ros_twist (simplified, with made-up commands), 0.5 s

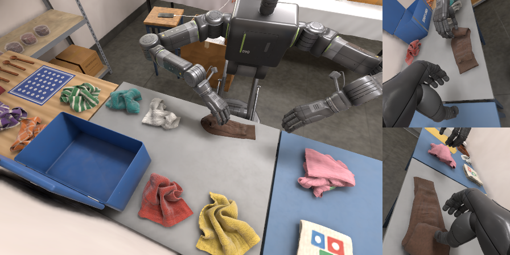R 460 -104 852, 9 17 -98, 46 87 20, 44, tips 15 17 125, 21 76 125, 4 76 126, -13 77 122, -28 79 109. L 478 189 927, 0 0 -100, -26 97 0, 55, tips 14 -12 125, 21 -82 125, 4 -82 126, -13 -82 122, -28 -85 109. Base. Camera 964 -108 1514, -53 -14 -84, -25 97 0

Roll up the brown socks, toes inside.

right_twist: {linear: {x: -0.009, y: -0.017, z: -0.007}, angular: {x: 0.07, y: -0.03, z: -0.02}}
right_gripper: {position: 0.038}
right_thumb: {thumb_x: 0.000, thumb_y: 0.007, thumb_z: 0.000}
right_index: {index_x: 0.000, index_y: -0.006, index_z: 0.000}
right_middle: {middle_x: 0.000, middle_y: -0.006, middle_z: 0.000}
right_ring: {ring_x: 0.000, ring_y: -0.007, ring_z: 0.000}
right_little: {little_x: 0.000, little_y: -0.006, little_z: 0.000}
left_twist: {linear: {x: 0.000, y: 0.000, z: 0.000}, angular: {x: 0.00, y: 0.00, z: 0.00}}
left_gripper: {position: 0.055}
left_thumb: {thumb_x: 0.000, thumb_y: 0.000, thumb_z: 0.000}
left_index: {index_x: 0.000, index_y: 0.000, index_z: 0.000}
left_middle: {middle_x: 0.000, middle_y: 0.000, middle_z: 0.000}
left_ring: {ring_x: 0.000, ring_y: 0.000, ring_z: 0.000}
left_little: {little_x: 0.000, little_y: 0.000, little_z: 0.000}
cmd_vel: {linear: {x: 0.000, y: 0.000}, angular: {z: 0.000}}
